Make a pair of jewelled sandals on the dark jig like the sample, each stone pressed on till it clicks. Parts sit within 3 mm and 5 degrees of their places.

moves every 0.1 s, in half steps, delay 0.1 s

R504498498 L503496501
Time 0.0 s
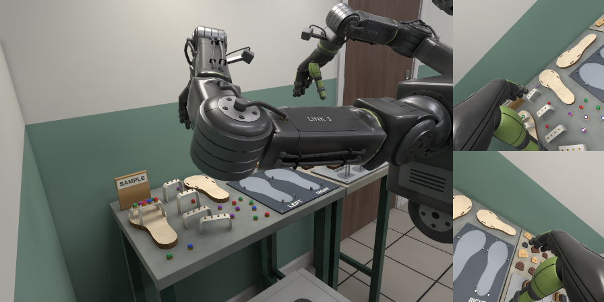C518 R565530475501600500455500589096t515488623i521606624m504606625r487607622l472604602e645495485 L486540430500600500545500411096t515512623i521394624m504394625r487393622l472396602e504523339

R504492498 L502492499
R502478499e496480497 L504478498e500486500
R502462499e497464499 L504462500e498470501
R504454500e497456499 L503454501e498460501
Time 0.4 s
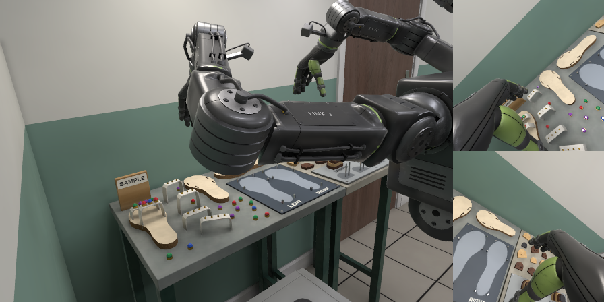C518 R565526475501600500455500589096t515488623i521606624m504606625r487607622l472604602e645491485 L486536430500600500545500411096t515512623i521394624m504394625r487393622l472396602e504518339

R504460500e498460501 L503458501e498464501
R504472498e497468499 L503468501e498478501
R502488499 Le498492501
hold
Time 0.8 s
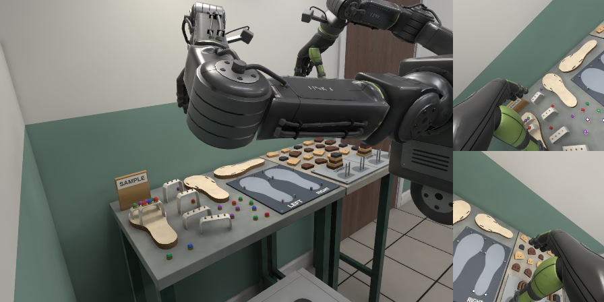C518 R565520475501600500455500589096t515488623i521606624m504606625r487607622l472604602e645484485 L486530430500600500545500411096t515512623i521394624m504394625r487393622l472396602e504512339

hold
L504494498
hold
hold
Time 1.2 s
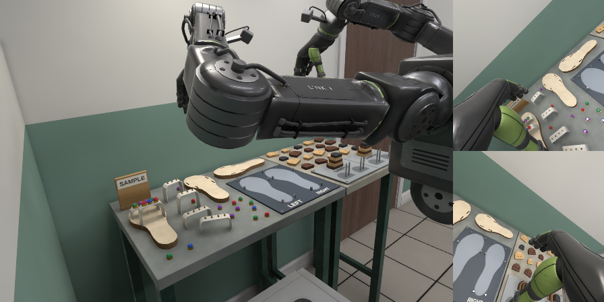C518 R565520475501600500455500589096t515488623i521606624m504606625r487607622l472604602e645484485 L486530430500600500545500411096t515512623i521394624m504394625r487393622l472396602e504512339

Lr500503501
Li501500500m501500500r500525500l501510505
Li502500500m502500500r501555484l504540505
Lr502559458l507562484
Li502500500r502539446l506552457
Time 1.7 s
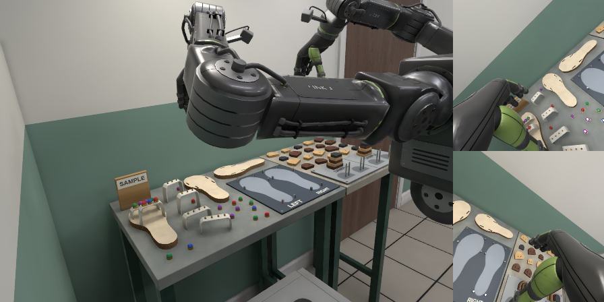C518 R565520475501600500455500589096t515488623i521606624m504606625r487607622l472604602e645484485 L486530430500600500545500411096t515512623i522395624m505394625r488435615l474422610e504512339

Lr501513462l503525456
Lr501502484l500503472
Lr501500495l500500493
Ll501500498
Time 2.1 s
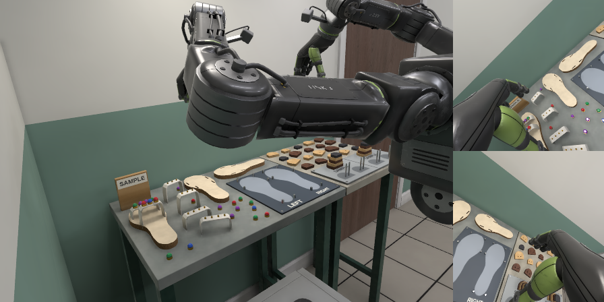C518 R565520475501600500455500589096t515488623i521606624m504606625r487607622l472604602e645484485 L486530430500600500545500411096t515512623i524395624m506394625r490460568l478461562e504512339

L502498499l501500498
L502502499500498500500l501500498
L502506499e499510498
L502510499500496500500l500500499e499510498
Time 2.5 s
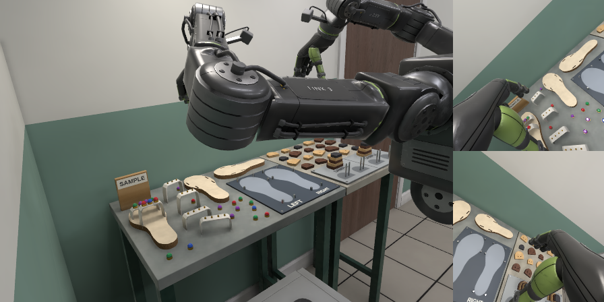C518 R565520475501600500455500589096t515488623i521606624m504606625r487607622l472604602e645484485 L486531430500600500546500411096t515512623i524395624m506394625r491460566l479462560e504513339

L504514498500494500500e501506497
L504518500499494498500e499510498
L503520501499494498500e498512501
L504526503499494498500
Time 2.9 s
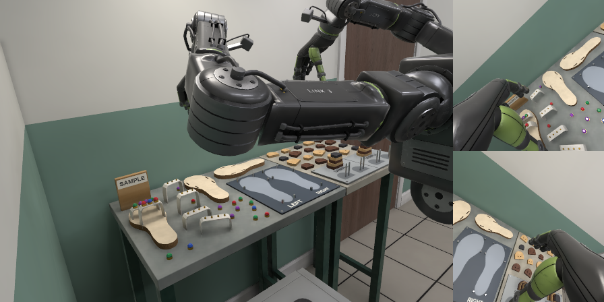C518 R565520475501600500455500589096t515488623i521606624m504606625r487607622l472604602e645484485 L486535430501600500550499413096t515512623i524395624m506394625r491460566l479461560e504515339

L506528503499494498500e497518499
R504496498 L507528505500494500500e496516502
L511530508500494500500e497512499
L514532509499494498500e495512503
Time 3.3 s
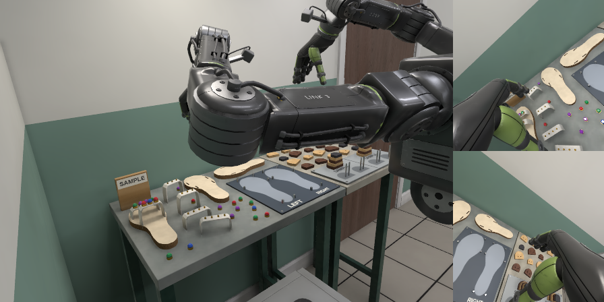C518 R565520475501600500455500589096t515488623i521606624m504606625r487607622l472604602e645484485 L487542431502600499554498416096t515512623i524395624m506394625r491460566l479461560e503519339

L515532512499494498500e497512504
L516532514e495510507
L521532514500496500500e497510506
L523528513
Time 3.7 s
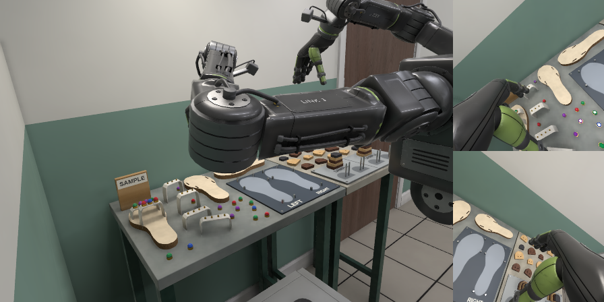C518 R565520475501600500455500589096t515488623i521606624m504606625r487607622l472604602e645484485 L490550434503600499557497418096t515512623i524395624m506394625r491460566l479461560e502521341

L523528513
L522526516
L524522515501500502500e497506511
L523520513e498506508
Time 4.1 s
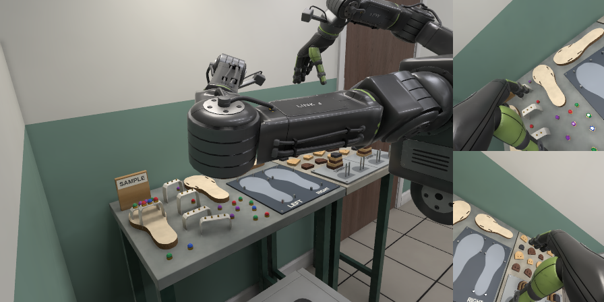C518 R565520475501600500455500589096t515488623i521606624m504606625r487607622l472604602e645484485 L494556437503600499558498418096t515512623i524395624m506394625r491460566l479461560e501524343

Re499498498 L523516513e498494508
L522516511501500502500e498494508
L522512511e495496507
L520514508e495502507
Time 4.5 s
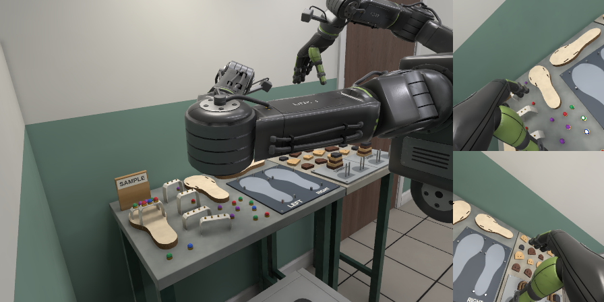C518 R565520475501600500455500589096t515488623i521606624m504606625r487607622l472604602e645484485 L498560440502600500558499418096t515512623i524395624m506394625r491460566l479461560e501524345

Re499500498 L514510506499500503500e498496505
L514506504e499494503
L511500503e498496501
L507502501
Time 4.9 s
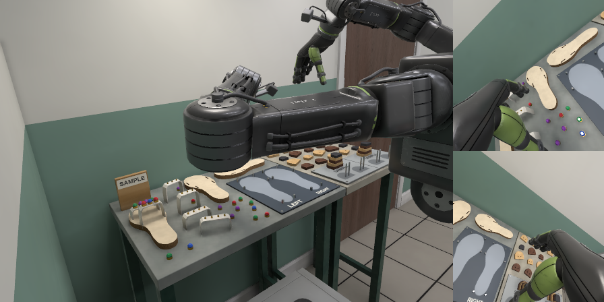C518 R565520475501600500455500589096t515488623i521606624m504606625r487607622l472604602e645483485 L500562441501600500558499418096t515512623i524395624m506394625r491460566l479461560e500523346

hold
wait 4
L504496500
L506494499
hold
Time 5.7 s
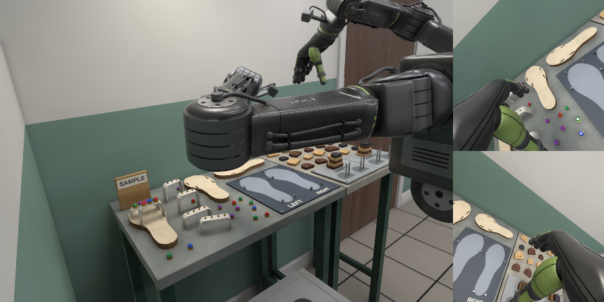C518 R565520475501600500455500589096t515488623i521606624m504606625r487607622l472604602e645483485 L501562441501600499558499418096t515512623i524395624m506394625r491460566l479461560e500523347

hold
R504498500 L502498499t500499500i500501500m500501500
R513498502 L499502503501494502500t500488501i500508501m500512500
R524498507e524488503 L496508509501486502500
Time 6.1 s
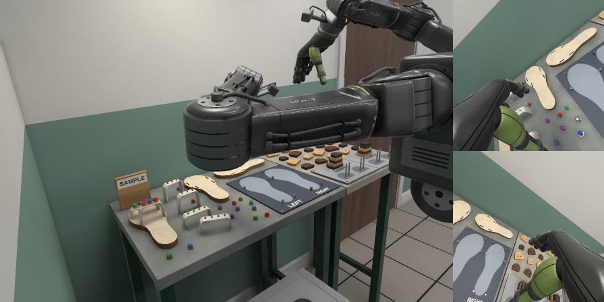C518 R566520475501600500455500589096t515488623i521606624m504606625r487607622l472604602e646483485 L501562441500600500559500419096t515509624i524397625m506397625r491460566l479461560e500523347

R545498517e548480506 L492516520500476500500t500493501i500507501m500510500
R565498524e565490515 L485526528500462500500t500497500i500505500
R580498532 L479536538500450500500t500491501i500506501m500505500l500499499
R589498536 L476540544500444500500t500498500i500502500m501500500l500499500
